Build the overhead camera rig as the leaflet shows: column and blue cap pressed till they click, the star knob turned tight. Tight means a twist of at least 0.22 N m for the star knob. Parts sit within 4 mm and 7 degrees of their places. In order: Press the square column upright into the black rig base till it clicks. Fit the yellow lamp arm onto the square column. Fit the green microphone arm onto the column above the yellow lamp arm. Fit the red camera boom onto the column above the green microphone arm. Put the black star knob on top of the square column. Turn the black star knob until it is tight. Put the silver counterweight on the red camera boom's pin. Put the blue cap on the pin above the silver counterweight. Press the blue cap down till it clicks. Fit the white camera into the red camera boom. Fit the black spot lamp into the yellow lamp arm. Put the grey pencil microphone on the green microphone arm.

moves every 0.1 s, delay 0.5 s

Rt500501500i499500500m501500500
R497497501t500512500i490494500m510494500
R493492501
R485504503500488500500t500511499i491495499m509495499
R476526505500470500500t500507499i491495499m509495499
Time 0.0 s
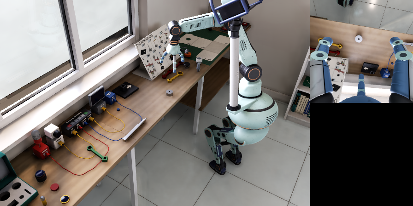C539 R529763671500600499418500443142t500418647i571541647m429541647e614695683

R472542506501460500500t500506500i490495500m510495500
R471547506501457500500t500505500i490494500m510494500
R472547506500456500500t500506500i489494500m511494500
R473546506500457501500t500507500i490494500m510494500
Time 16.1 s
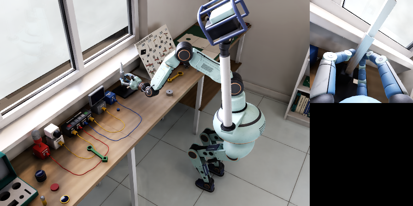C539 R445800686422500563563502578009t500476645i506504646m497505644e542728648

R498502501500500500500i455474439m537474446
hold
hold
hold
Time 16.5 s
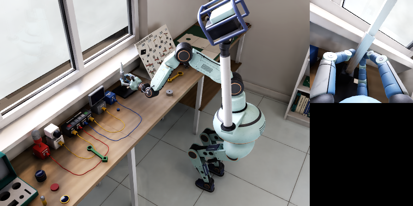C539 R445801686422499563563503578009t500476645i507504646m499505643e542729648

hold
hold
R499500500500500500500
hold
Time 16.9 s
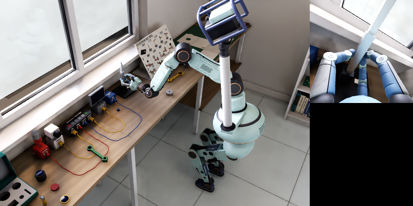C539 R445801686422498563563504578010t500476645i508505646m500505643e542730648

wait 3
R500500500
Ri456474439m536474446
Rm535474445
Ri457474439
Rt500530483i467479465m526480468
R499501500t500508497i493494495m505494494
R498502500500500499500t500498500i505501501m495501500
Rt500496500i507501501m493501500
Rt500493500i512503500m488503500
Rt500484501i524511499m472511502
Rt500488501i523512498m470512502
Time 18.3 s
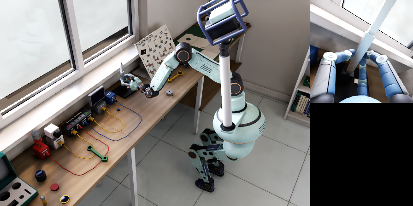C539 R445801686422498563563504578010t500476645i508505646m500505643e542729648

Rt500495501i514509499m477509502
Rt500504500i502503500m493502501
Rt500508500i496499501m502499501
R504499498
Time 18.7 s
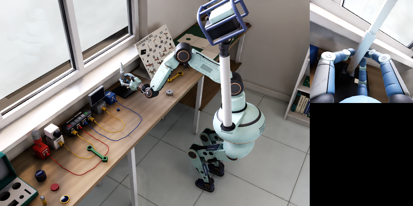C539 R445801686422499563563503578020t500472645i514507647m494508643e542730648

R513498491500501501500m504499501
R521494489498504506500
R524482499493513517500i499500500
R526473510489520526500i499500500
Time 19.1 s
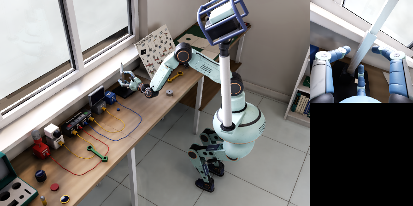C539 R445801686422499563563503578060t500462646i533518646m466518645e542730648

R529473515488523529500i498500500m501500500
R533477515489525530500i499500500
R537482513490526531500i499500500
R541488510491526531500
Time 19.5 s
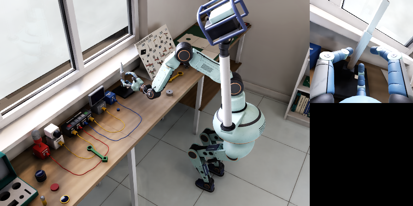C539 R450800683424497565565507576050t500468646i529516647m471517647e543728646

R544492508491526531500
R545496505492526532500
R545500503493526532500
R544503502494527531500
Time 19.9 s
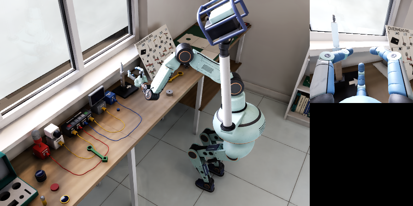C539 R464788689453484587574547549048t500469646i528516647m472516647e542727642

R543505503494527531500
R540508506494527531500
R535510510495526531500
R531512515495526532500
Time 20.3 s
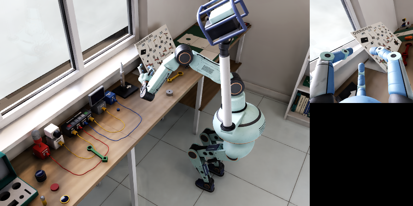C539 R484784693496484599555582515048t500469646i528516647m472516647e542728639

R528514520494526532500
R525515524493525531500
R522516527493524531500
R520517529493524531500
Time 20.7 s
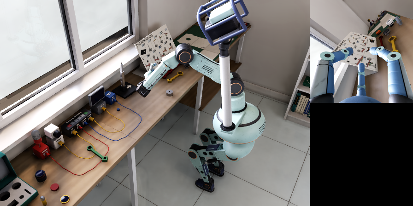C539 R504787694538501593514599494048t500469646i528516647m472516647e542727641

R518517528492524531500
R517517527492524531500
R516516526492525531500
R514515523492525530500
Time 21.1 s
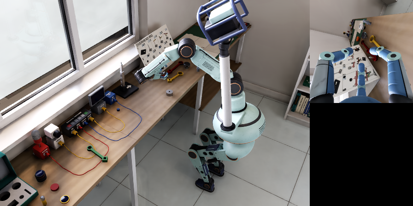C539 R517794701562532571463593491048t500469646i528516647m472516647e547722651

R512514521493525530500
R511512519493526529500
R510511517493527528500
R509509515494526526500
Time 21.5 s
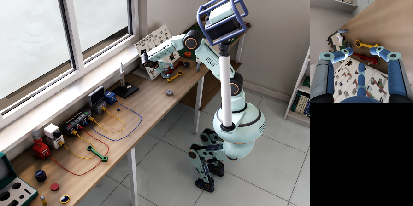C539 R525803712560568542423564504048t500469646i528516647m472516647e557714662

R508507511496523521500
R507505507497518515500
R505504503497511509500
R503502501498505505500
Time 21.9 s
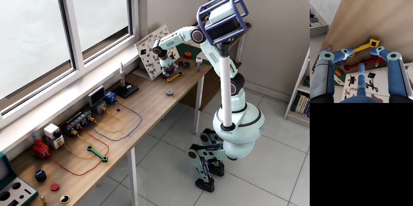C539 R530810721534593515410527534048t500469646i528516647m472516647e570707670

R501501500
hold
hold
hold
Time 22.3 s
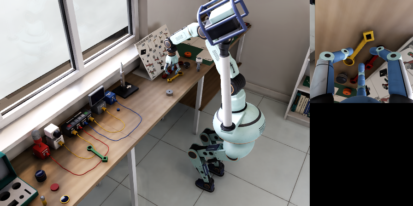C539 R533814726505600502422503563048t500469646i528516647m472516647e579703673

hold
R499506499500501500500
R499512498
R499517499501501501500
R500521499
